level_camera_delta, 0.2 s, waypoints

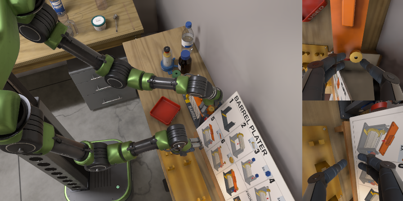R 114 1234 428, 62 77 18, 74 -64 21, 23, tips 0 -21 145, 12 20 146, -12 19 147. L 197 1190 587, 6 99 -11, 96 -3 28, 31, tips 0 25 146, 12 -23 147, -12 -24 147. Base. Camera 1356, -6 87 48, 100 7 0

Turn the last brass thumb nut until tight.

R500501500501501499501t500499500i500501501m500501500 L515500525500500500499t500499499i500500500m500501500 B500500500
